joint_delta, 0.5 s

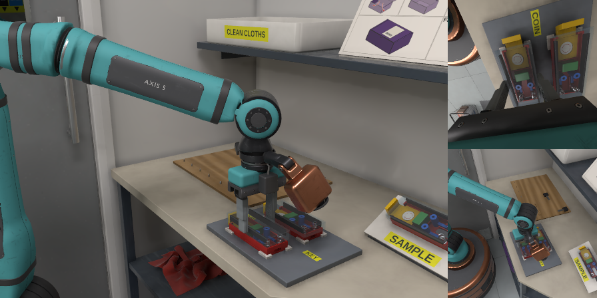R joints 37 -5 114 0 71 54, 481 -317 54, 0 0 -100, 100 -2 0, 58. Camera -48 -973 482, 54 78 -31, 82 -57 -2

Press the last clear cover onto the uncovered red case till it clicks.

R500504511500485500488
